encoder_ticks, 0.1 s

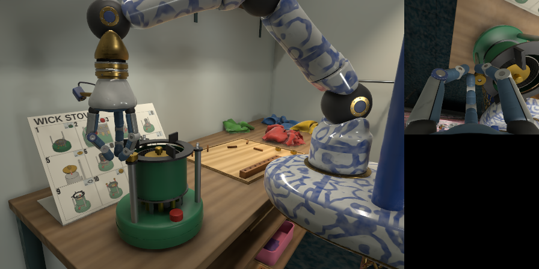R joints -43 38 16 73 -10 69 163, 389 447 227, 0 2 -100, -23 -97 -2, 13, tips 0 -14 147, 13 7 147, -14 6 147. Torso joints 575. Base. Camera -51 717 394, 60 -76 -25, -78 -63 1
1554,2484,2232,2883,1937,2828,3903,13,0,-14,147,13,7,147,-14,6,147,575,0,0,2048

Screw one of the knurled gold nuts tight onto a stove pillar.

1556,2476,2232,2879,1938,2842,3895,21,0,-14,147,13,8,147,-15,24,149,575,0,0,2048
